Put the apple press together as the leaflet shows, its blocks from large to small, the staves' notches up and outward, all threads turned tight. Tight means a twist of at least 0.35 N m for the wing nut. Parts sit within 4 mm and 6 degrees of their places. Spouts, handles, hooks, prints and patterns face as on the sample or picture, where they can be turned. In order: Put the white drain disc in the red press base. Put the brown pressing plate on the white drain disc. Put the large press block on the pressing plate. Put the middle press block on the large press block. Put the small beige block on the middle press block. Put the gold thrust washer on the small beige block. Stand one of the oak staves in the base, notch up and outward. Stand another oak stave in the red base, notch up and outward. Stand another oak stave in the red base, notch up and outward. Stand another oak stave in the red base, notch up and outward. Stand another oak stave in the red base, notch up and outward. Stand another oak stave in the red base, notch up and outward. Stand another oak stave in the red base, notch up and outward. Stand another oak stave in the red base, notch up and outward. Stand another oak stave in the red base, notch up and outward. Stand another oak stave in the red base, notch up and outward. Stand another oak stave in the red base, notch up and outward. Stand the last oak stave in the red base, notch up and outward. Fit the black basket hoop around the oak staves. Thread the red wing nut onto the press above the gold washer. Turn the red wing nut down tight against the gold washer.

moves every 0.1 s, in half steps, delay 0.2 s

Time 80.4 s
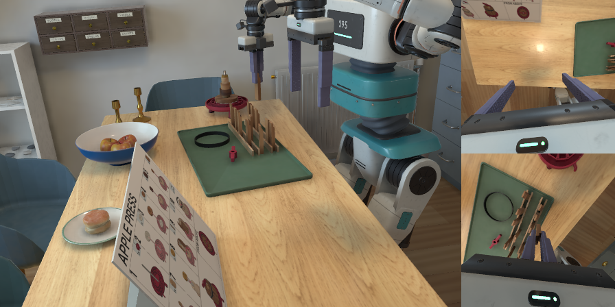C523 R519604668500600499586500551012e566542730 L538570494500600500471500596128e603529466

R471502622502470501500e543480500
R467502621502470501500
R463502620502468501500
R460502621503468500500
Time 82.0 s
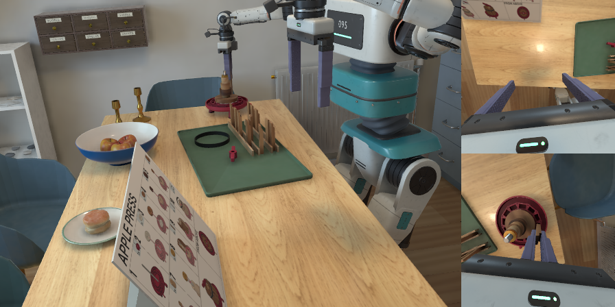C523 R491621755500600499529501596012e561547729 L538570494500600500471500596128e603529466

hold
hold
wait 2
R500504500501500498500
R500508500
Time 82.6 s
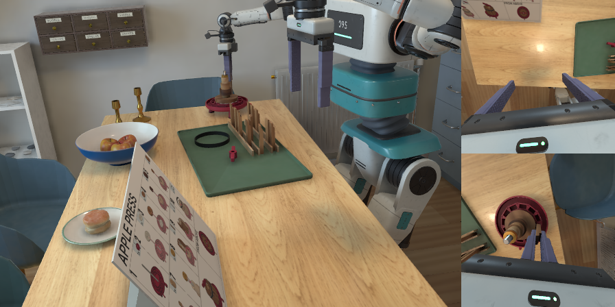C523 R491623754499600499529501596012e561546729 L538570494500600500470500596128e602529466

R500512500501500498500
R502514501
R502516501
R500516500
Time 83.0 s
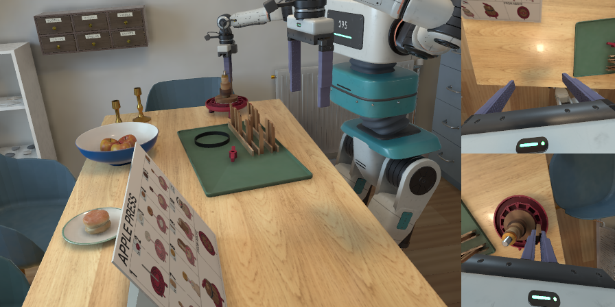C523 R491624754500600500529500596012e561547728 L538570494500600500471500596128e602529466

R498514499
R500514500
hold
hold
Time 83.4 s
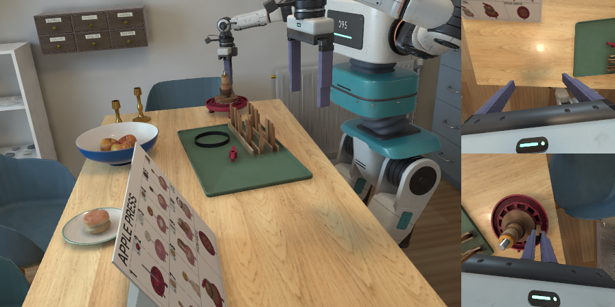C523 R491628754501600500529499596012e560548728 L538570494500600500471500596128e602529466

hold
R500502500500500500511
hold
hold
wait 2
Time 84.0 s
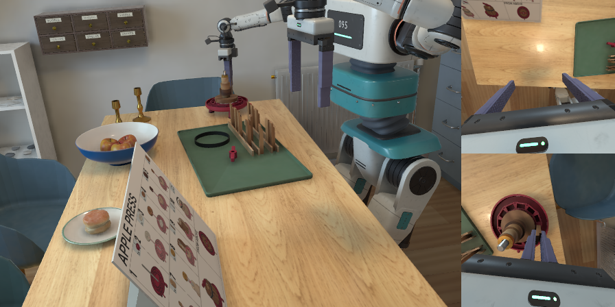C523 R491628754500600500529499596014e560548728 L538570494500600500471500596128e602529466

hold
hold
hold
hold
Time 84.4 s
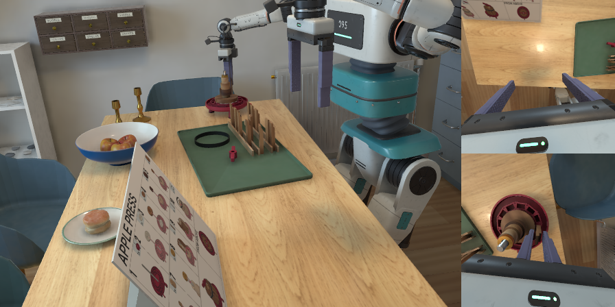C523 R491629754500600500529500596023e560548728 L538570494500600500470500596128e602529466

hold
hold
R500486500
R500466500
R500436500
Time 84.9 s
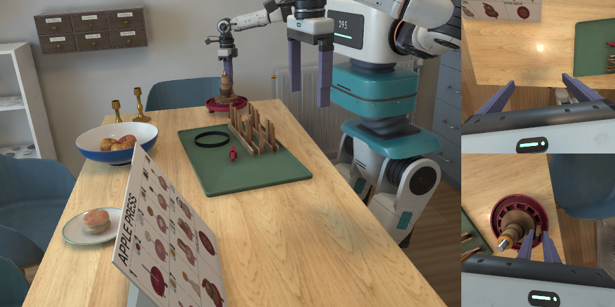C523 R491628754500600500529500596023e560548728 L538570494500600500470500596128e602529466

R499412494498502499500
R501404473498512499500
R502414446500526500500
R502450413500542500500
